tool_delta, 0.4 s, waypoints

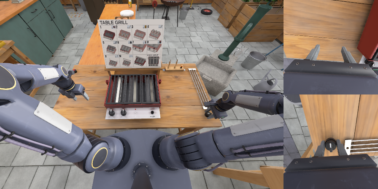R 450 647 243, 1 100 0, -3 0 100, 35. L -386 553 315, 0 100 0, 100 0 2, 68. Base. Camera 1504, 0 85 53, 100 0 0

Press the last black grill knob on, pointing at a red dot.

R629504467500501548465 L500499500 B500500500
